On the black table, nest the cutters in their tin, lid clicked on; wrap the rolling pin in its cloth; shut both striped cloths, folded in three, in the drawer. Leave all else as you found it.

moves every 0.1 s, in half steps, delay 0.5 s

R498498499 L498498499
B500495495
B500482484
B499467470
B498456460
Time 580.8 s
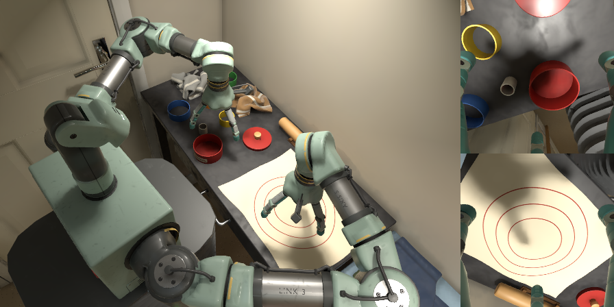C553 R542694353500600500434500575142t500418647i571541647m429541647e563651289 L491696429500600500566500425142t500582647i571459647m429459647e432648466

B498455458
B499463466
B500479481
hold
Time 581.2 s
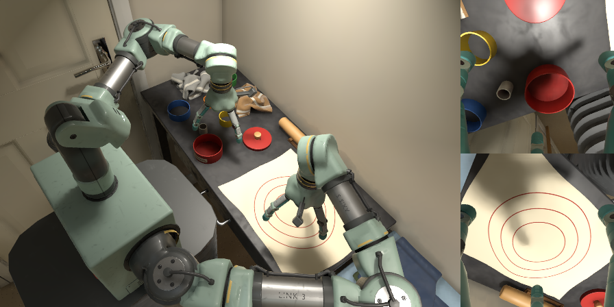C553 R543694350500600499436501577142t500418647i571541647m429541647e564651284 L493697427500600499565499424142t500582647i571459647m429459647e436648464

R485492519
hold
hold
hold
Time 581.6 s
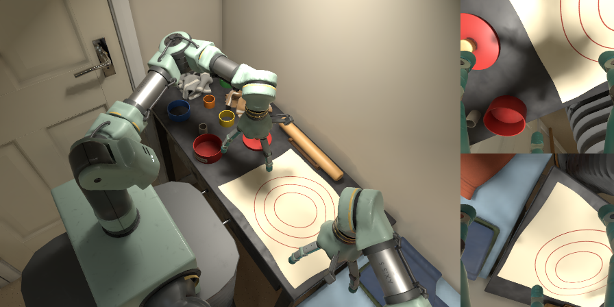C553 R557695319499600501445499584142t500418647i571541647m429541647e568651256 L517696401499600501556501417142t500582647i571459647m429459647e461647449

hold
hold
hold
hold
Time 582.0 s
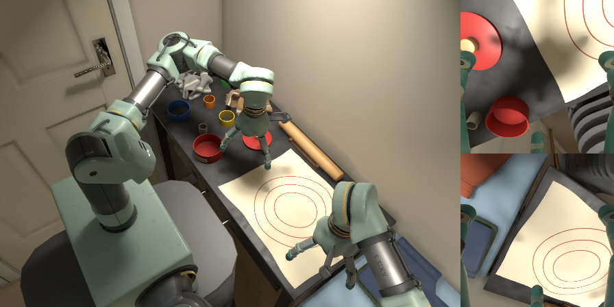C553 R555694323500600499445501584142t500418647i571541647m429541647e569651255 L515697405500600499556499417142t500582647i571459647m429459647e462648448

E512498
E537494
E572488
E605482
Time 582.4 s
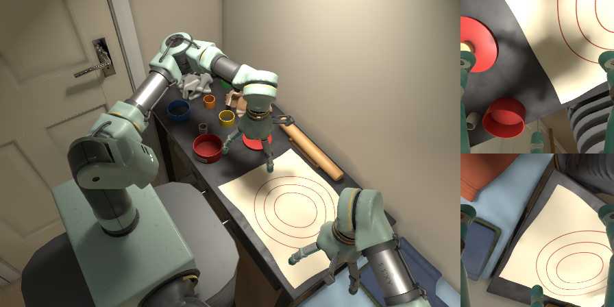C553 R556694321500600500445500584142t500418647i571541647m429541647e569651254 L516696403500600500555500417142t500582647i571459647m429459647e463647448

E626478
E629477
E615480
E584486
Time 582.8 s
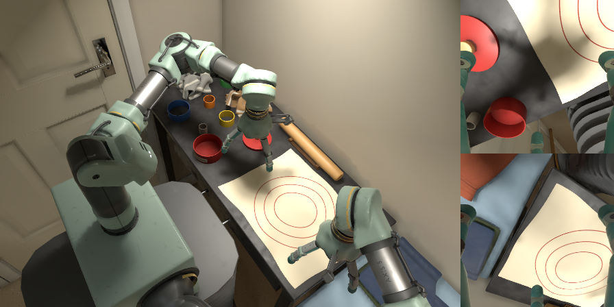C553 R556694321500600500445500584142t500418647i571541647m429541647e569651254 L516696403500600500556500417142t500582647i571459647m429459647e463648448

hold
hold
hold
hold
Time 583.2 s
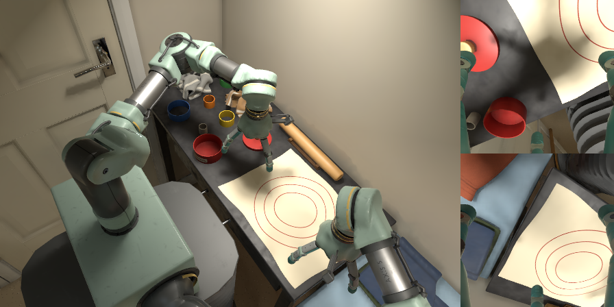C553 R556694321500600500445500584142t500418647i571541647m429541647e569651254 L516696403500600500556500417142t500582647i571459647m429459647e463648448

hold
hold
hold
R498494499 L498494499
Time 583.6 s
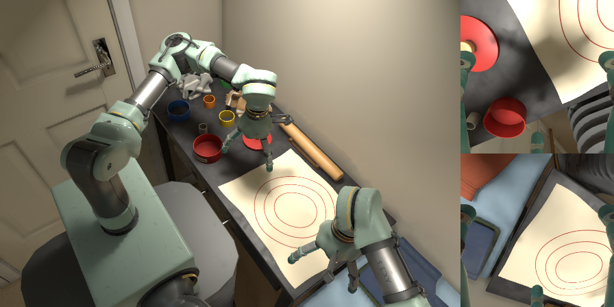C553 R556694321500600500445500584142t500418647i571541647m429541647e569651254 L516696403500600500556500417142t500582647i571459647m429459647e463648448

R498486499e501490502 L498486499e502490499
R498472499e501476502 L498472499e502476499
R498454501e501458502 L498454499e502458499
R498438501e501444504 L498438499e501444498
R498434501e501440504 L498434499e501440498
R498434499e501442504 L498436501e502442499
R498436499e501440502 L498436501e502442499
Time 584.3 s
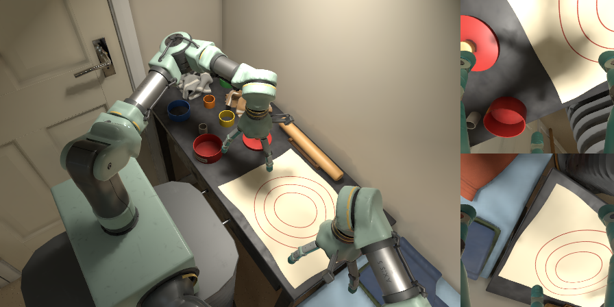C553 R556693321500600500445500584142t500418647i571541647m429541647e569651254 L516696403500600500556500417142t500582647i571459647m429459647e463647448

R498438499e501440502 L498438501e502442499
R498438499e501440502 L498438501e502442499
R498438499e501440504 L498438499e502440499
R496436501e501440504 L498436499e502440499
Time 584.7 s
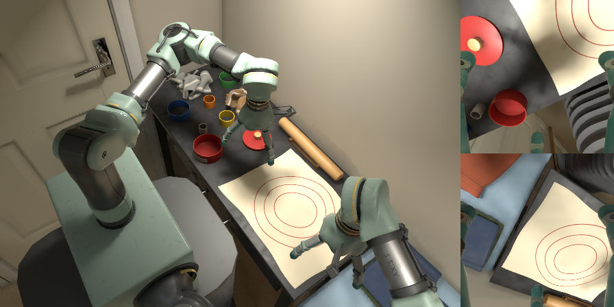C553 R556686321500600500445500584142t500418647i571541647m429541647e569644254 L516688403500600500556500417142t500582647i571459647m429459647e463640448

R498438501e501442504 L498438499e502440499
R496438501e501442504 L498438499e502440499
R498440499e501442502 L498440501e502442499
R498446499e501446502 L498446501e502448501
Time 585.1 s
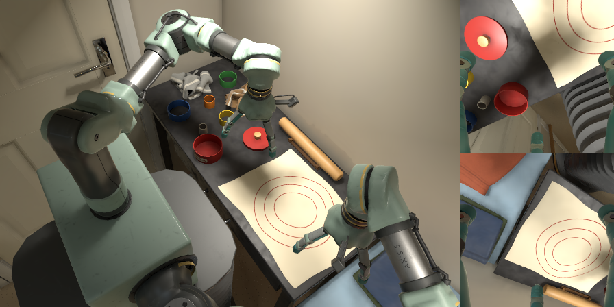C553 R556676321500600500445500584142t500418647i571541647m429541647e569635254 L516678403500600500556500417142t500582647i571459647m429459647e463631448

R498460499e502458501 L498460501e502460501
hold
hold
L496496499
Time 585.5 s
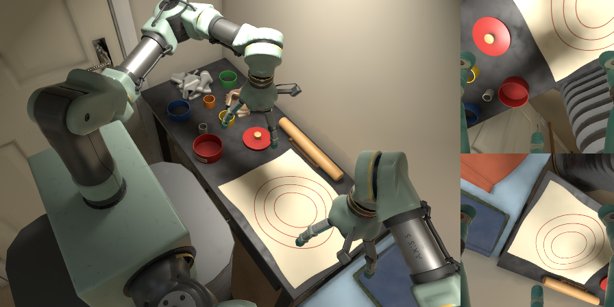C553 R556666321500600500445500584142t500418647i571541647m429541647e569626254 L516669403500600500556500417142t500582647i571459647m429459647e463621448

hold
hold
L489500505500496500500i499500500m501500500
L479506515500490500500t500498500i499501500m501501500
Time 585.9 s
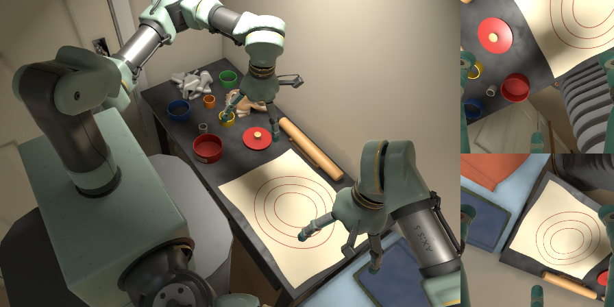C553 R556661321500600500445500584142t500418647i571541647m429541647e569618254 L516663403500600500555500417142t500582647i571459647m429459647e463614448

L462518532500480500500t500494502i493504503m507504503
L445528548500470500500t500497500i497502500m503502500
R496496501 L429538563500462500500t500496501i493504502m507504502
L421544572500456500500t500488503i484509504m516509504
L416548575500454500500t500498500i501500500m499500500
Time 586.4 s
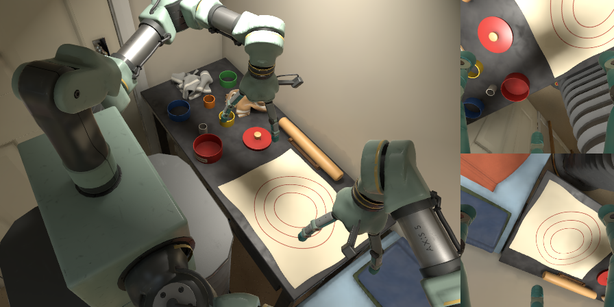C553 R556661321500600500445500584142t500418647i571541647m429541647e569618254 L516663404500600500556500417142t500582647i570459647m430459647e463614448

L414548576500452500500t500494501i492505501m508505501
L412548576500452500500t500504497i507496496m493496496
L412548576500452500500t500500498i504498497m496498497
L412548576500452500500t500500498i503498497m497498497
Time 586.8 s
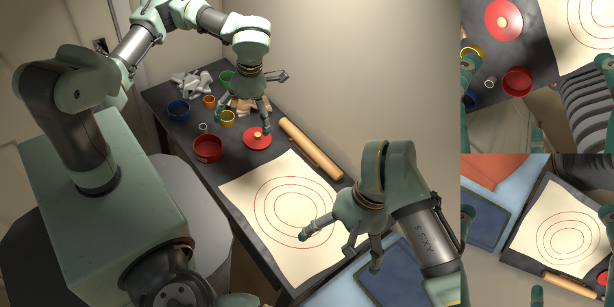C553 R556661321500600500445500584142t500418647i571541647m429541647e569618254 L508668411500600500568500427134t500576648i564463648m436463648e455618452

L414550576502452499500t500494501i495503501m505503501
L414550576501452502500t500497500i499500500m501500500
L414550576501452502500t500494500i495502501m505502501
L414548576501452502500t500487500i484509501m516509501
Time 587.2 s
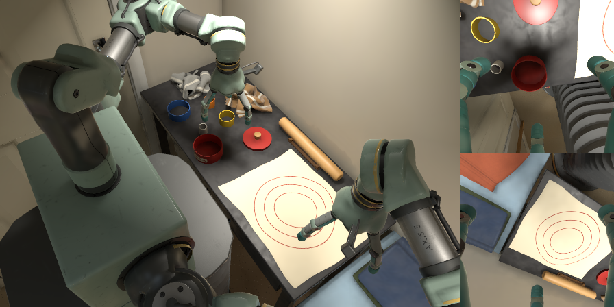C553 R556661321500600500445500584142t500418647i571541647m429541647e569618254 L497675421500600499582500443121t500571649i558467649m442467649e438624458

L412548576502452499500t500498500i499501499m501501499
L414548576502452499500t500501499i501500498m499500498
L414548576502452499500t500499500i497502499m503502499
L417546571500454500500t500501499i500500499m500500499
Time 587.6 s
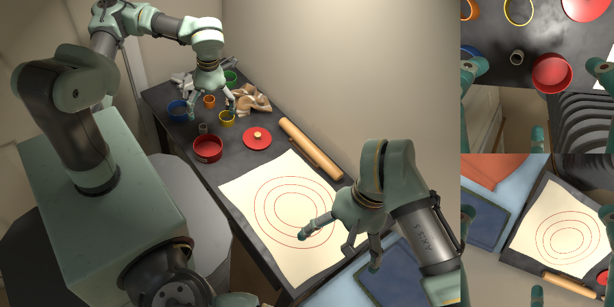C553 R556660321500600500445500584142t500418647i571541647m429541647e569618254 L485682433500600499594500466121t500568648i559466648m441466648e419629459

L424542567501456502500t500496500i494503500m506503500
L436534552501466502500t500501500i502499500m498499500
L453524539502474501500i502499500m498499500
L471514523
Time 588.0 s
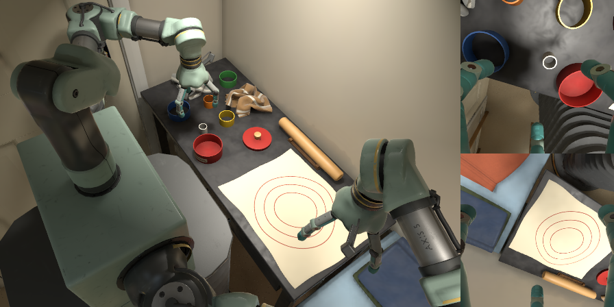C553 R556660321500600500445500584142t500418647i571541647m429541647e569618254 L472690445500600499600500490109t500563647i554469648m446469648e402632457

L486504510502492499500
L494500502
hold
hold
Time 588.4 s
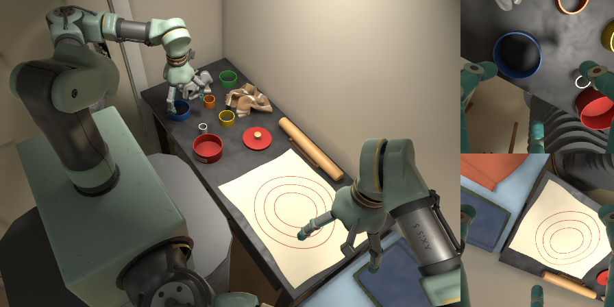C553 R556660321500600500445500584142t500418647i571541647m429541647e569618254 L459698456499600499599501515104t500561647i551470647m449470647e390633454

hold
hold
hold
L501494496
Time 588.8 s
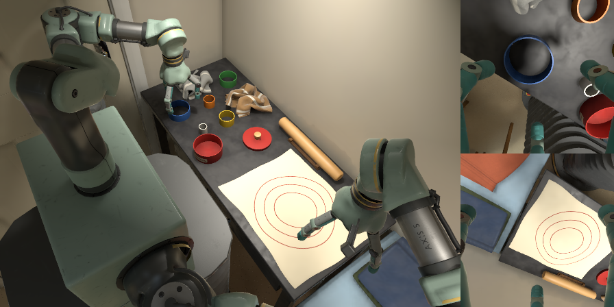C553 R556660321500600500445500584142t500418647i571541647m429541647e569618254 L457699459500600500598501520107t500562647i553469647m447469647e387633452

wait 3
L499496496
hold
hold
L498502501t500499500
L495508504t500498500
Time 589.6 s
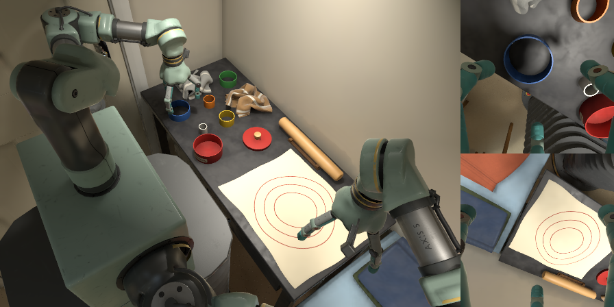C553 R556660321500600500445500584142t500418647i571541647m429541647e569618254 L457699458500600500598500520107t500562647i553469647m447469647e387633452

L493520511t500495500i496503500m504503500
L490530516t500497500i498501500m502501500
L489540518t500495500i494503500m506503500
L489546518t500489500i486508500m514508500
L490548516t500500499i497501500m503501500
L495548510t500503500i503498500m497498500
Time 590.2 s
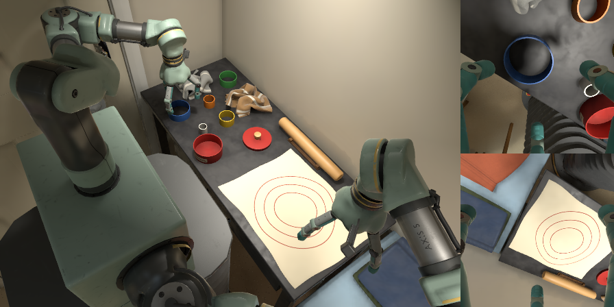C553 R556660321500600500445500584142t500418647i571541647m429541647e569618254 L456700459500600500598500520106t500561647i553469647m447469647e387633452

L497544503
L498538499t500502500
L499530498
L499520498
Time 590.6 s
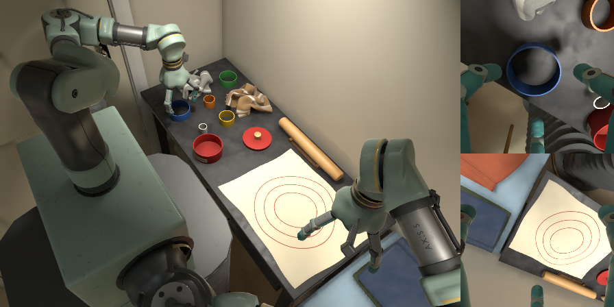C553 R556660321500600500445500584142t500418647i571541647m429541647e569618254 L455706462499600500598501520086t500552647i544475647m456475647e386634452

L499512498
hold
hold
hold
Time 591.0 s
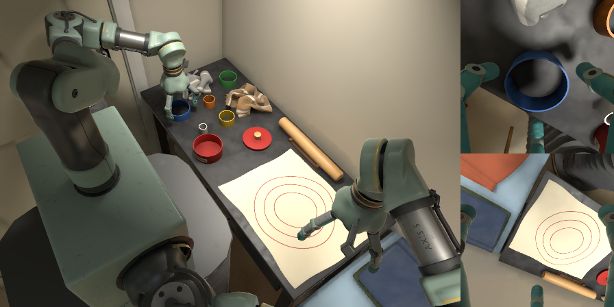C553 R556660321500600500445500584142t500418647i571541647m429541647e569618254 L455713463499600500598501520097t500557647i549472647m451472647e387635452

hold
Lt500497500i499501500m501501500
Lt500493500i494504500m506504500
Lt500498500i499501500m501501500
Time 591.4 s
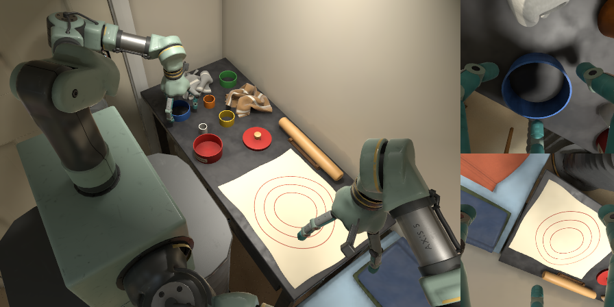C553 R556660321500600500445500584142t500418647i571541647m429541647e569618254 L455716463500600500598500520098t500557647i549471647m451471647e388636453

Lt500496500i495503500m505503500
Lt500502500i499500500m501500500
Lt500498500i494503499m506503499
Lt500499500i500500499m500500499
Lt500499500
Lt500499500i499501500m501501500
Lt500495500i493504500m507504500
Lt500499500i499501500m501501500
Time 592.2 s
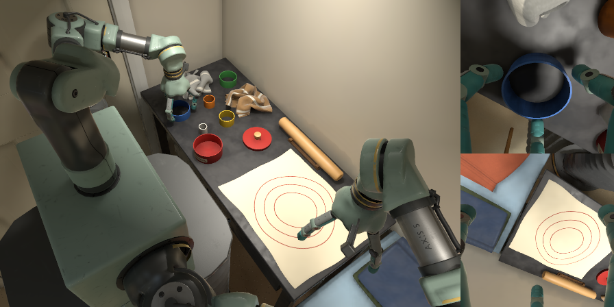C553 R556660321500600500445500584142t500418647i571541647m429541647e569618254 L454716463500600500598500520087t500553647i544474647m456474647e388636453

Lt500495500i495503500m505503500
Lt500498500i501500500m499500500
Lt500499500i499500500m501500500
Lt500496499i495503499m505503499
Li493504499m507504499
Lt500492499i490506498m511506498
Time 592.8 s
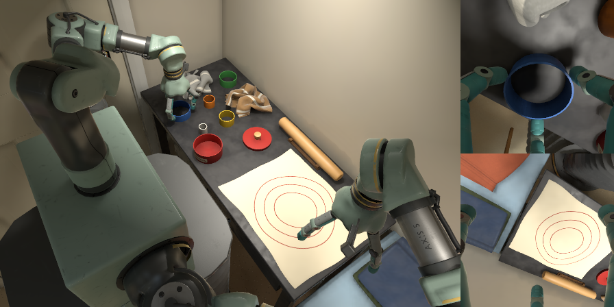C553 R556660321500600500445500584142t500418647i571541647m429541647e569618254 L454716463500600500598500520078t500549647i540477646m460477646e388636453

Lt500492499i489506498m511507498
hold
Lt500492499
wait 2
L499490498
L499484498
L499472496
L499462496
L501452496
L502446493
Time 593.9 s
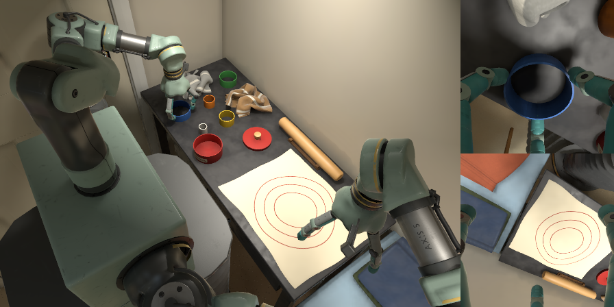C553 R556660321500600500445500584142t500418647i571541647m429541647e569618254 L454716463500600500598500520075t500547646i538478646m461478646e388636453

L506448486
L515452473
L527464452
L542474431
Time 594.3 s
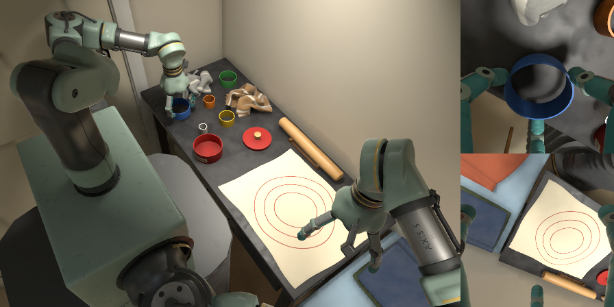C553 R556660321500600500445500584142t500418647i571541647m429541647e569618254 L454712463500600500598500520075t500547646i538478646m461478646e387635452

L556484414
L563490402
L565492395
L566494393e590518523
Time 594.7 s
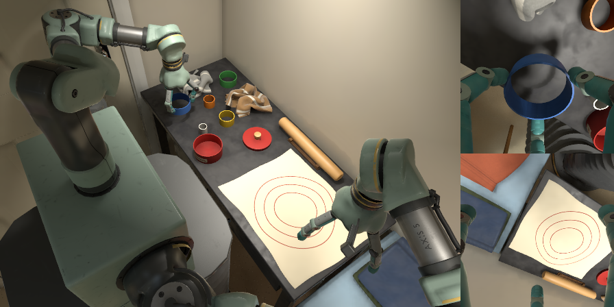C553 R556660321500600500445500584142t500418647i571541647m429541647e569618254 L455706461500600500598500520075t500547646i538478646m461478646e386634452

L566494393e602516522
L566494393
L563494398
L559494405
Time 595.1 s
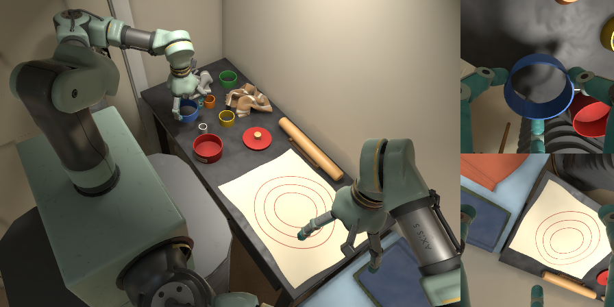C553 R556660321500600500445500584142t500418647i571541647m429541647e569618254 L464703448500600500598500520075t500547646i538478646m461478646e393635455

L548494423498500499500
L535496442
L521498465
L509498481
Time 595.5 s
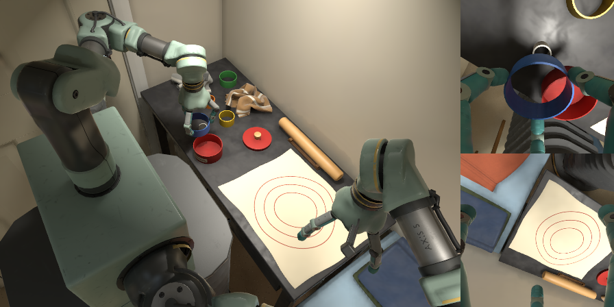C553 R556661321500600500445500584142t500418647i571541647m429541647e569618254 L474702432499600500598501520075t500547646i538478646m461478646e407638458

hold
hold
hold
L498500499
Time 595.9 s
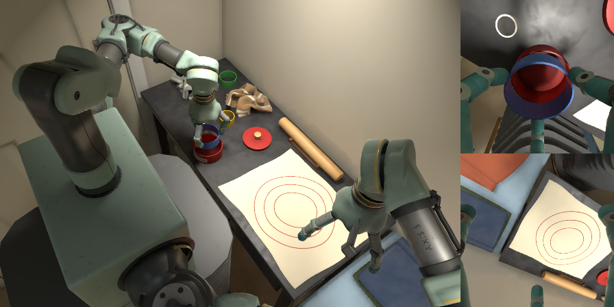C553 R556661321500600500445500584142t500418647i571541647m429541647e569618254 L482702421500600500598501520075t500547646i538478646m461478646e421641459

L498502499
L496508499i490507499
L493512498
L493518498
L495520497
L495522497
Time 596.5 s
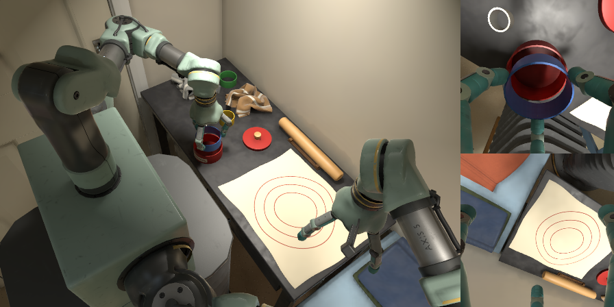C553 R556660321500600500445500584142t500418647i571541647m429541647e569618254 L482702420500600499598500520075t500547646i538478646m461478646e424641459

L498522499
L498522499502500499500
L499520498
L499516498
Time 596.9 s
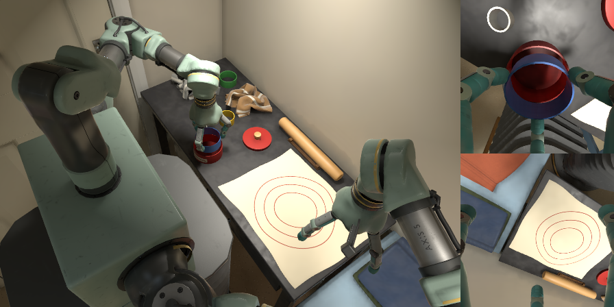C553 R556660321500600500445500584142t500418647i571541647m429541647e569618254 L482704420500600499598500520074t500547646i538478646m461478646e423642458

L499510498
hold
L498502499
hold
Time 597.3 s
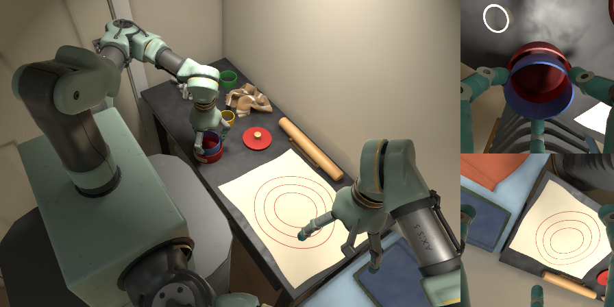C553 R556660321500600500445500584142t500418647i571541647m429541647e569618254 L482707419500600499598500520074t500547646i538478647m461478646e423644458

hold
hold
hold
hold
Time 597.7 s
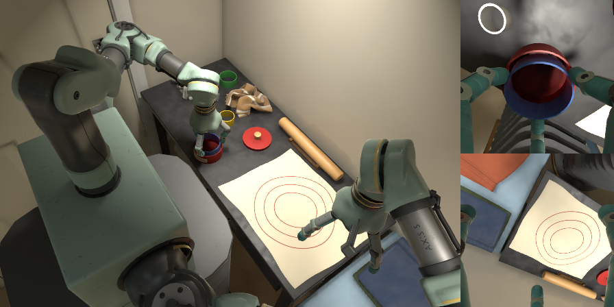C553 R556660321500600500445500584142t500418647i571541647m429541647e569618254 L482710419500600500598500520074t500547646i538478647m461478646e423645458

Lt500494500i492504499m508505499
Lt500498500i497501500m503502500
Lt500501500i501500500m499500500
Lt500502500i502499500m498499500
Lt500502500i503499500m498498500
Li502499500
Lt500503500i504498500m497498500
Lt500501500i505497501
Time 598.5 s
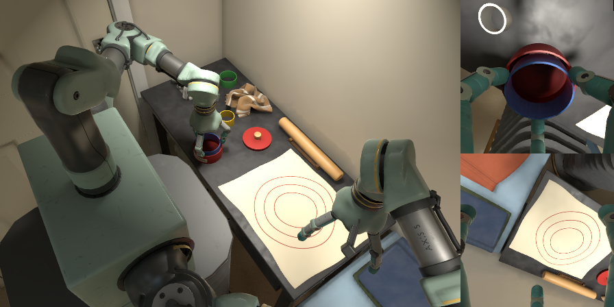C553 R556660321500600500445500584142t500418647i571541647m429541647e569618254 L482710419500600500598500520076t500548647i538478646m461478646e423645458

Lt500501500i505497501
Li503498500m498499500
Lt500502500i503498500m497498500
Lm497498500
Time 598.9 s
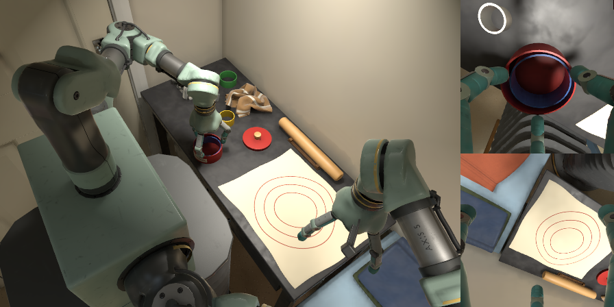C553 R556660321500600500445500584142t500418647i571541647m429541647e569618254 L482710419500600500598500520080t500550647i540478646m459477646e423645458

Lt500502500
hold
hold
hold
hold
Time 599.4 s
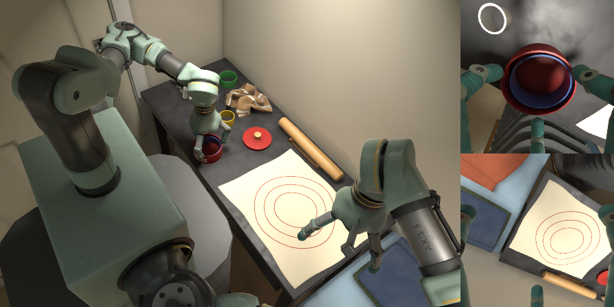C553 R556660321500600500445500584142t500418647i571541647m429541647e569618254 L482710419500600500598500520090t500553647i546474647m455474646e423646458

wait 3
L498492499
L498484501
L498472501
L499462502500498500500
L500456508500494500500
L504456520500488500500
L507462538500478500500
L510470555500468500500
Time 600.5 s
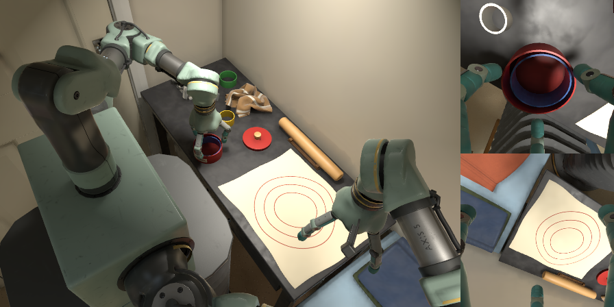C553 R556660321500600500445500584142t500418647i571541647m429541647e569618254 L481709420500600500598500520091t500554647i547474647m454474646e423645458

L512480569500460500500
L515484577500456500500
L516488581500454500500
L516488583500452500500
